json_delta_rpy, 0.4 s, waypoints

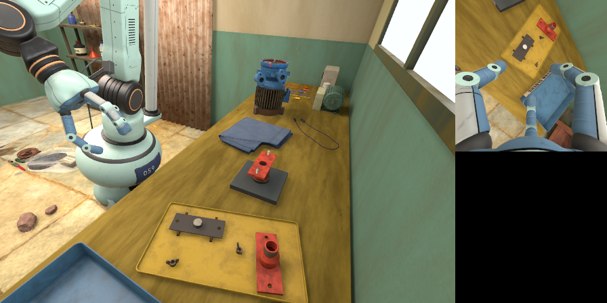R 218 -244 289, 62 13 -77, 38 -91 15, 78, tips 0 -54 147, 38 22 147, -38 22 147. Base. Camera 609 -510 526, -33 76 -55, 91 42 4

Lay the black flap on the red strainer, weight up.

{"arm": {"position": {"x": 21.9, "y": 34.6, "z": -11.2}, "rotation": {"roll": -7.4, "pitch": 11.2, "yaw": 8.8}, "grip": 0.41, "thumb": {"thumb_x": 0.0, "thumb_y": 12.6, "thumb_z": 0.0}, "index": {"index_x": -6.5, "index_y": -3.7, "index_z": 0.0}, "middle": {"middle_x": 6.5, "middle_y": -3.7, "middle_z": 0.0}}, "base": {"forward": -0.1, "left": 0.0, "turn_left": 0.0}}
